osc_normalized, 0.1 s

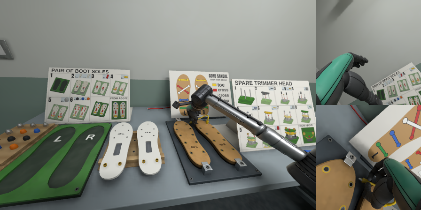R 694 -282 22, -2 -28 -96, 100 -6 -1, 0, tips 18 36 106, 18 56 108, 6 45 62, -10 43 56, -22 42 51. L 474 236 454, 76 1 -66, -65 0 -76, 96, tips 15 12 123, 21 -106 124, 4 -106 125, -13 -107 122, -28 -104 102. Base. Head -8 6. Camera 235 -13 328, 91 -14 -40, -13 -99 4

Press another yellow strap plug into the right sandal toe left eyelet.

[0.000, 0.000, 0.000, 0.000, 0.000, 0.000, 1.00, -0.001, -0.019, 0.006, 0.000, 0.019, 0.006, 0.000, 0.000, 0.000, 0.001, -0.008, 0.001, 0.000, 0.000, 0.000, 0.000, 0.000, 0.000, 0.000, 0.000, 0.000, -1.00, 0.000, 0.000, 0.000, 0.000, 0.000, 0.000, 0.000, 0.000, 0.000, 0.000, 0.000, 0.000, 0.000, 0.000, 0.000, 0.000, 0.000, 0.000, 0.000, 0.000]
